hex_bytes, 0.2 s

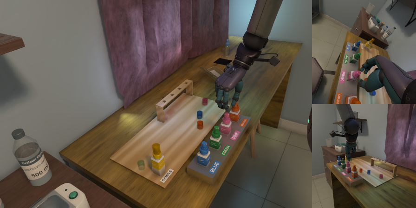R 218 485 714, 0 100 0, -86 0 -51, 23, tips 15 28 124, 24 65 125, 7 66 125, -10 40 66, -22 39 60. Base. Camera 635, -5 54 84, 100 9 0

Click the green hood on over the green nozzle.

80A826814800800800C3D800800800800800800800800800800800800800800800800800800
